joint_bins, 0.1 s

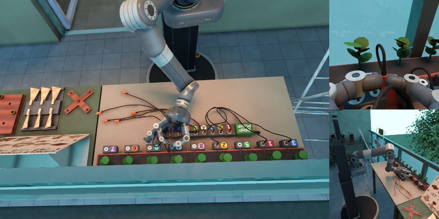R joints 38 68 31 117 38 -103 91, 716 -180 114, 88 -45 -14, -45 -89 5, 3, tips 0 -15 158, 30 96 176, 0 12 160, -30 94 176. Torso joints 741. Base. Camera 961 -172 1009, -42 0 -91, 13 99 -7

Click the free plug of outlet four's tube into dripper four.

130 128 127 131 127 126 130 0 128 128 128 128 128 128 128 128 128 128 128 128 128 128 128 128
